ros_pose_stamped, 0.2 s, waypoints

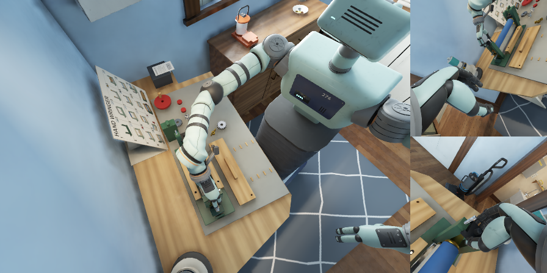R 626 -12 190, 1 1 -100, 29 96 1, 27, tips 14 19 104, 19 58 105, 3 59 105. L 451 313 316, 0 0 -100, -76 65 0, 41, tips 13 -12 105, 18 -66 106, 3 -65 105. Base. Camera 698 88 875, -27 -37 -89, -74 67 -6
right_pose: {position: {x: 0.6257, y: -0.0116, z: 0.1898}, orientation: {x: 0.144, y: 0.990, z: 0.004, w: 0.003}}
right_gripper: {position: 0.0273}
right_thumb: {thumb_x: 0.0139, thumb_y: 0.0187, thumb_z: 0.1043}
right_index: {index_x: 0.0188, index_y: 0.0585, index_z: 0.1050}
right_middle: {middle_x: 0.0033, middle_y: 0.0587, middle_z: 0.1047}
left_pose: {position: {x: 0.4507, y: 0.3129, z: 0.3157}, orientation: {x: -0.419, y: 0.908, z: -0.001, w: 0.002}}
left_gripper: {position: 0.0406}
left_thumb: {thumb_x: 0.0127, thumb_y: -0.0124, thumb_z: 0.1048}
left_index: {index_x: 0.0177, index_y: -0.0658, index_z: 0.1057}
left_middle: {middle_x: 0.0032, middle_y: -0.0654, middle_z: 0.1054}
base: {forward: 0.0000, left: 0.0000, turn_left: 0.000}

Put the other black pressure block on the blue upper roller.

right_pose: {position: {x: 0.6258, y: -0.0119, z: 0.1655}, orientation: {x: 0.144, y: 0.990, z: 0.003, w: 0.002}}
right_gripper: {position: 0.0124}
right_thumb: {thumb_x: 0.0161, thumb_y: 0.0486, thumb_z: 0.0934}
right_index: {index_x: 0.0175, index_y: 0.0408, index_z: 0.0992}
right_middle: {middle_x: 0.0037, middle_y: 0.0493, middle_z: 0.1019}
left_pose: {position: {x: 0.4506, y: 0.3129, z: 0.3156}, orientation: {x: -0.419, y: 0.908, z: -0.001, w: 0.002}}
left_gripper: {position: 0.0410}
left_thumb: {thumb_x: 0.0131, thumb_y: -0.0122, thumb_z: 0.1048}
left_index: {index_x: 0.0177, index_y: -0.0665, index_z: 0.1057}
left_middle: {middle_x: 0.0032, middle_y: -0.0653, middle_z: 0.1054}
